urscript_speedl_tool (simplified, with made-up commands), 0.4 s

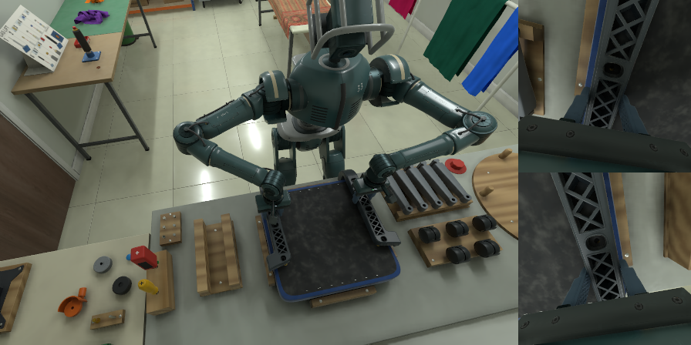R 23 850 412, -1 100 0, -98 -1 -20, 46. L 365 858 476, 0 100 0, -98 0 -20, 46. Base. Camera 968, -2 82 58, 100 3 0

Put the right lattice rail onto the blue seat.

right: speedl(in_tool([0.010, -0.013, 0.036, 0.00, 0.00, 0.00]), a=5)
right: rq_move(171)
left: speedl(in_tool([0.009, 0.016, 0.029, 0.01, 0.01, 0.01]), a=5)
left: rq_move(171)
set_base([0.000, 0.000, 0.000])
